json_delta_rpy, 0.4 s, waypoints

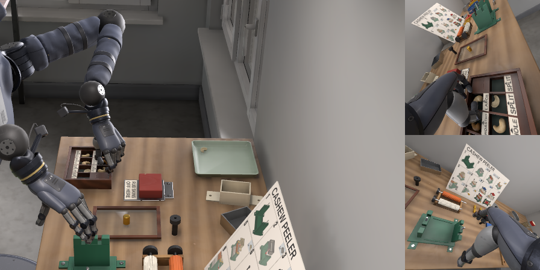R 503 -404 215, 0 0 -100, 100 0 0, 96, tips 15 -12 123, 21 106 124, 4 106 125, -13 107 122, -28 104 102. L 405 93 27, 0 0 -100, -74 67 0, 13, tips 18 -27 107, 18 -66 108, 7 -44 68, -10 -42 61, -22 -40 55. Base. Camera 988 -1451 1121, -17 85 -51, 97 23 6

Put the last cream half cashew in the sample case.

{"left": {"position": {"x": 0.0, "y": -0.1, "z": 5.4}, "grip": 0.15, "thumb": {"thumb_x": -0.5, "thumb_y": 0.5, "thumb_z": -1.1}, "index": {"index_x": -0.5, "index_y": -1.7, "index_z": 0.0}, "middle": {"middle_x": -0.6, "middle_y": 0.2, "middle_z": 5.4}, "ring": {"ring_x": 0.0, "ring_y": 0.0, "ring_z": 3.7}, "little": {"little_x": 1.0, "little_y": 1.3, "little_z": 3.8}}}
